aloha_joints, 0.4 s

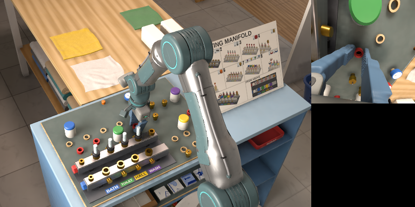R joints 2 35 113 2 22 87, 570 -18 25, 16 0 -99, 99 -2 16, 23. Torso joints 214. Base. Camera -330 502 1172, 59 -40 -70, -52 -85 5
[0.038, 0.613, 1.974, 0.028, 0.388, 1.523, 0.25, 0.214, 0.000, 0.000, 0.000]

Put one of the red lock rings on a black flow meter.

[0.038, 0.576, 1.973, 0.026, 0.425, 1.526, 0.18, 0.214, 0.000, 0.000, 0.000]
